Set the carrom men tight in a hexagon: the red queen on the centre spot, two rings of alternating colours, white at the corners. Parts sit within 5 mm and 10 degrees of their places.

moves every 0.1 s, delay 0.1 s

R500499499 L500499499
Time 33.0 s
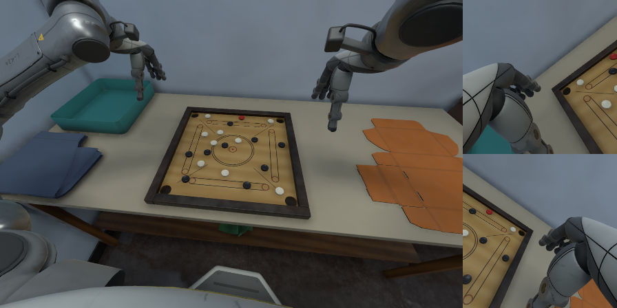C549 R553557336500600500516500599104t509490633i525612635m507613635r489613631e631529293 L442564376500600500484500401104t509510633i525388635m506387635r489387631e369555312

Le498491498
L501499499e492476492
Le491466488
Le491467487
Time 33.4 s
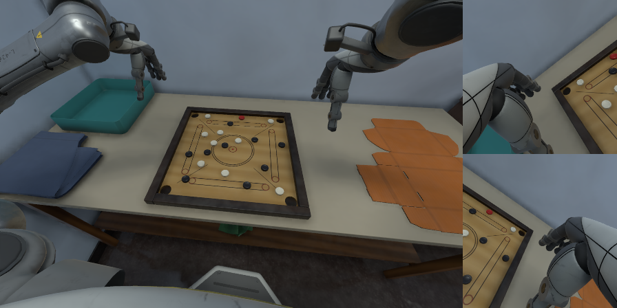C549 R553557336500600500516500599104t509490633i525612635m507613635r489613631e631529293 L442564376500600500484500401104t509510633i525388635m506387635r489387631e367550310

R501500498 Le494468488
Le496473490
hold
hold
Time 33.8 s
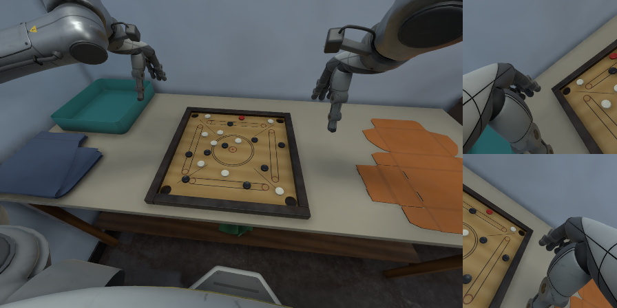C549 R553558336500600500516500599104t509490633i525612635m507613635r489613631e631529293 L442564376500600499484499401104t509510633i525388635m506387635r489387631e364537305

L500499499
hold
hold
hold
Ri498500500m499486499r500495501
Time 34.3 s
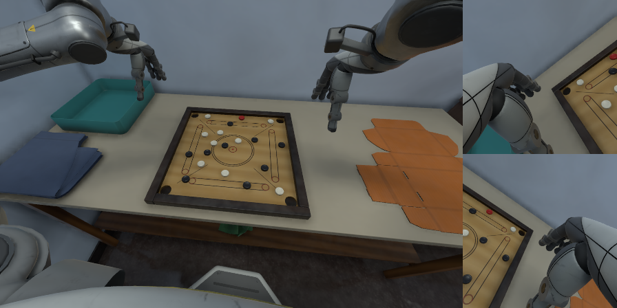C549 R553557336500600500516500599104t509490633i525612635m507613635r489613631e631529293 L442564376500600500484500401104t509510633i525388635m506387635r489387631e364536305

Ri495500500m498458489r499471498
Ri493500500m499440463r499437474
Ri494500499m501453449r500439447
Rm502478459r506466449
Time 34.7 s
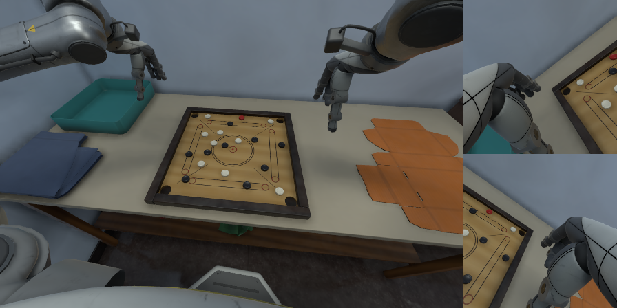C549 R553557336500600500516500599084t509490633i520612635m505569622r484577627e631529293 L442564376500600500484500401104t509510633i525388635m506387635r489387631e364536305

Rm501495481r503492468
Rm501499494r499501489
Rm500500498r500500494
hold
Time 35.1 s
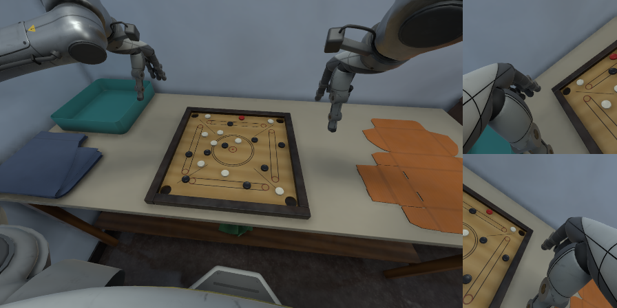C549 R553557336500600500516500599071t509490633i517608636m507547581r489544573e631529293 L442564376500600500484500401104t509510633i525388635m506387635r489387631e364536305

Li498500500m499514500r500505501
Li495500500m498542489r499529498
Li493500500m499560463r499563474
Li494500500m501547448r501561447
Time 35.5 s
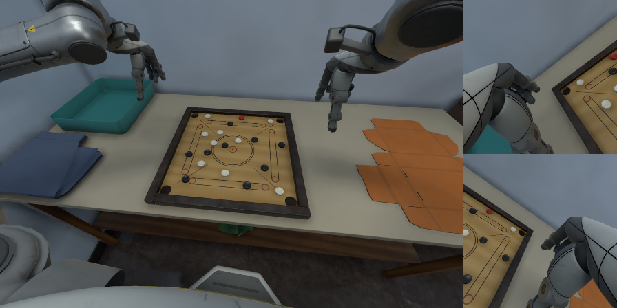C549 R553557336500600500516500599071t509490633i517608636m507547580r490543571e631529293 L442564376500600500484500401091t509510633i521388635m505418630r487407631e364536305

Lm502522459r505533448
Lm501504481r502508470
Lm501501495
Lr500500494
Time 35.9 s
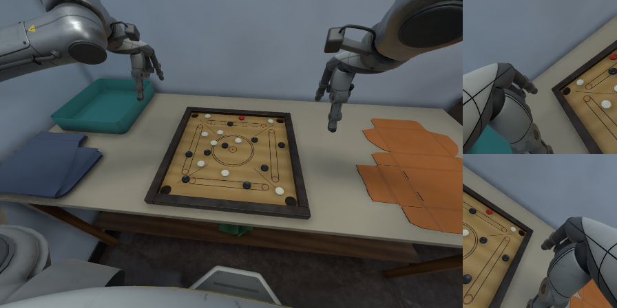C549 R553558336500600500516500599071t509490633i517608636m507547580r490543571e631529293 L442564376500600500484500401074t509510633i517388634m507453581r489457576e364536305

Lm500500499
hold
Rt500503501i499502500 Lt500497501i499504501
R498501501500499500500t501506501i500499500 L503502497t501494501i499509501
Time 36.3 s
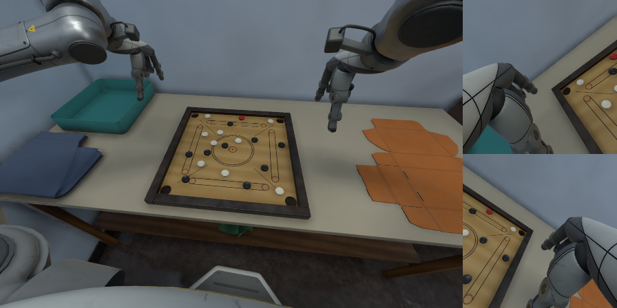C549 R553557336500600500516500599071t509490633i517608636m507547580r490543571e631529293 L442564376500600500484500401074t509510633i517388634m507453580r489456571e364536305

R495504504500497500500t502509501i500495500e500500501 L507506495501501500500t502491501i500511501
R490509510500494500500t502510500i500491500e498497502 L512513493501503500500t501490500i500511500
R486514514500492500500t502509500i500490500e495504507 L518519491500504500500t501491500i500510500
R482516517501490501500t502509500i500490500e493511511 L521523490500505500500t502491500i500510500
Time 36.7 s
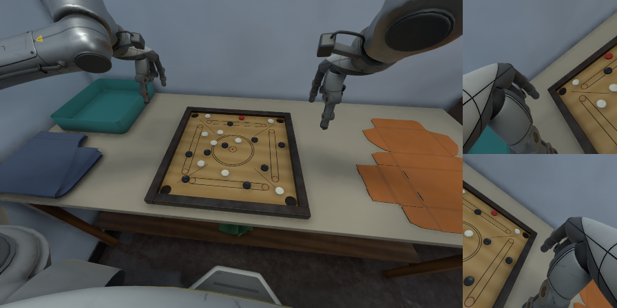C549 R550560339500600499511501599056t510501634i516601636m507547580r490543571e630528294 L445568374500600500481500402056t510499634i516402635m507453580r489456571e364537305

R481518518501489501500t502510500i500490500 L522527489500505500500t502490500i500511500
R482518518501489500500t502510500i500490500 L522528489500505500500t502490500i500511500
R482519517500489500500t502510500i500489500 L523529488500505500500t502491500i500511500
R482519518500490501500t502509500i500489500 L522531489500505500500t501491500i500511500
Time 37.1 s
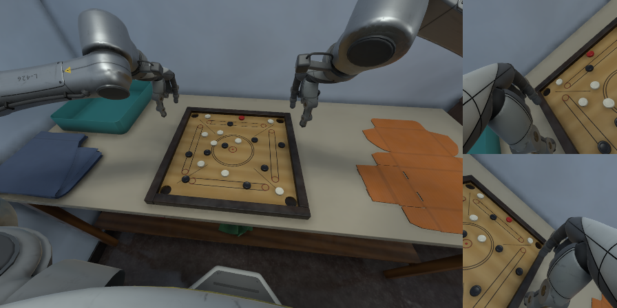C549 R543568347501600500496500600038t512513634i517588636m507547580r490543571e627533299 L454579370500600500474500403037t512487634i516416635m507453580r489456571e366544309

R481520517500490501500t502509500i500489500 L522533489500504500500t501491500i500511500
R481522517501490501500t501508500i499489500 L522536489500504500500t501493500i500511500
R482522517501489500500t501507500i500489500 L522538488500505500500t501492500i500511500e510527510
R482523518501489500500t501508500i500489500 L522539489500505499500t501491500i500506500
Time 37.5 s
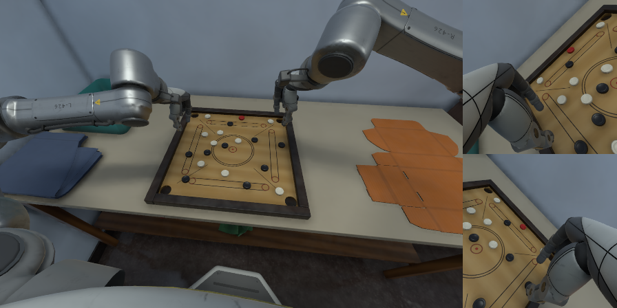C549 R535576355500600499481501598021t514524634i516574636m507547580r490543571e622540304 L463593366499600500468500405020t514477634i516429636m507453580r489456571e370554314

R482523518501489501500t502510500i501493499 L522539489500505499500t502490500i501505500
R481524518501490501500t502510500i501495499 L518532491500504500500t501492500i500502500
R482526517501490501500t500505499i501492498 L512522493t501492498i502512497m500500499r500500499
R481527517501490500500t500499500i500501500 L506511496500501500500t500499500i500501500m500500501r500501500
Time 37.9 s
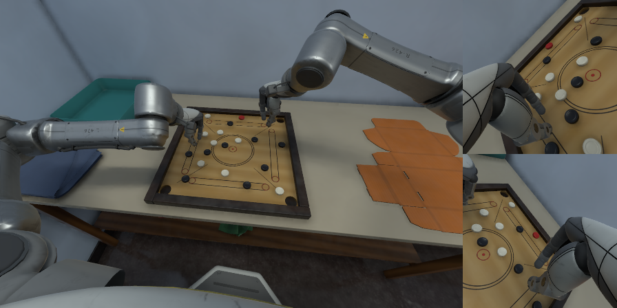C549 R527586363500600500467501594005t516535634i517564635m507547580r490543571e618547308 L471608362500600500463500407006t516467634i517435636m507453580r489456571e374565317

R482527517500489500500t500501500i499501501 Lt500498500m500500501
R481527517500489501500t500504499i500498499 Lt500495499i500503499m500500499
R482528518501489501500t501517495i502484494m500500497r500501498 Lt500501500i500498500m500500499
R482529518501490501500t500500501i500501500m500500501r499500500 L501499499t500500501
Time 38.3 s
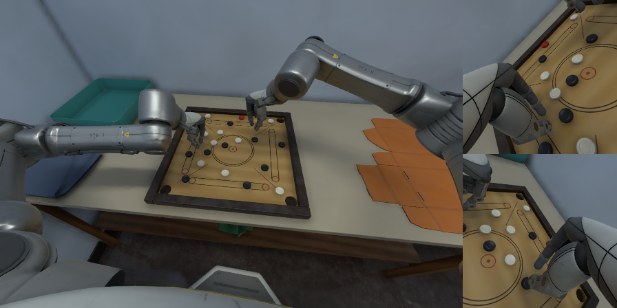C549 R519597370500600499452501588001t516537633i517561634m507547580r490543571e611554312 L472610362500600500462500407000t517462633i518440634m507453580r489457571e376568317

R482529517501490501500t499500500i500502501m500500501 Lt500501501
R485524514501492501500t499494502i499508503m500500501r500500501
R490516509501494500500t499498501
R495507504
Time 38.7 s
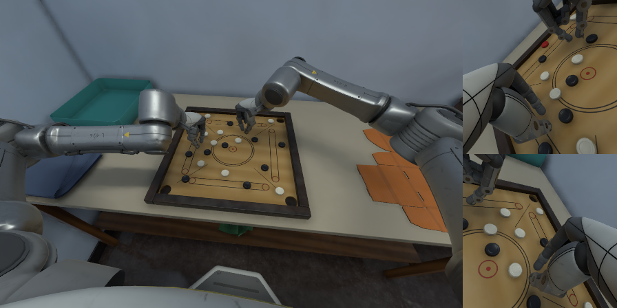C549 R513608376500600499442500582000t517539633i518561635m507547580r489543571e605562315 L472610362500600500462500407003t516463634i517436635m507453580r489457571e376568317

hold
hold
R501499499
hold
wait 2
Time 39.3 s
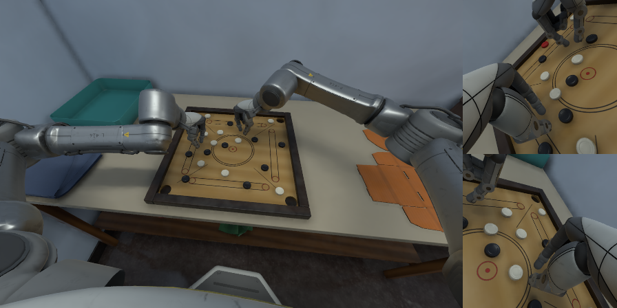C549 R512610378500600500440500580002t516537635i517563636m507547580r489544571e603563316 L472610362500600500462500407003t516463634i517436635m507453580r489457571e376568317

R501498498 L501498498
hold
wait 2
R501510500
R501520501
